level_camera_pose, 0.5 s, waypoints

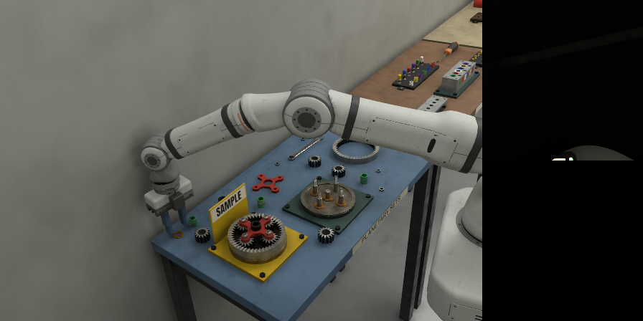R -250 781 930, 1 100 0, 74 -1 67, 34. Base. Camera 814, -6 54 84, 99 11 0
R437695483501600500574499567034 B500500500

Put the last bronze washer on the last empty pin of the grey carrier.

R437700482
